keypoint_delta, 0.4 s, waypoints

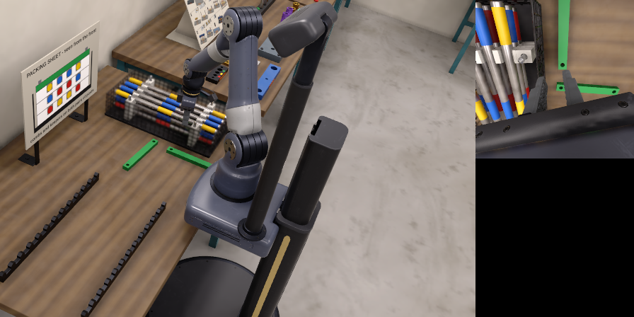R 55 1177 1565, -1 100 0, -8 0 -100, 27. Base. Camera 2137, 14 64 76, 98 -21 0

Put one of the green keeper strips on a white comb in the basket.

R507500459514500497488500503 B500500500
